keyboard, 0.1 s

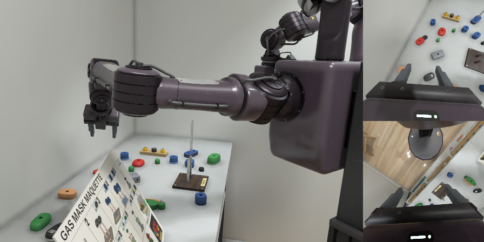R 310 158 1056, 0 100 0, -85 0 -53, 110. L -265 287 1018, -13 80 59, 99 8 11, 64. Base. Camera 536, 1 22 97, 100 -3 0

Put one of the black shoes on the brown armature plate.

L> a12 f13 s21 k2 e3
